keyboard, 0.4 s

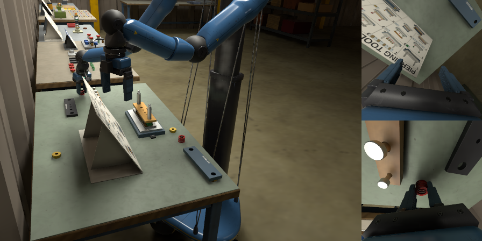R -556 656 1656, -17 97 18, -71 0 -70, 30. L -194 365 924, 0 100 0, 80 0 -61, 94. Base. Camera 691, 2 44 90, 100 -5 0

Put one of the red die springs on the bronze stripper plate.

R> d37 r49 s39 k1 e1 l5 x29
